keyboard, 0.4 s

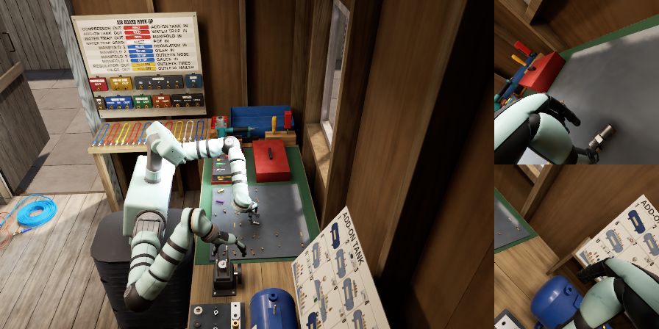R -85 1000 832, 0 100 0, 100 0 6, 81, tips 13 -10 103, 18 89 104, 3 90 105. L -1 1303 1304, 0 100 1, -39 1 -92, 25, tips 13 -14 105, 13 -65 105, 5 -37 62. Base. Camera 1359, -1 60 80, 100 2 0

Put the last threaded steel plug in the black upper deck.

L> d3 f7 s1 x7 thumb 0 -6 0 index 0 6 0
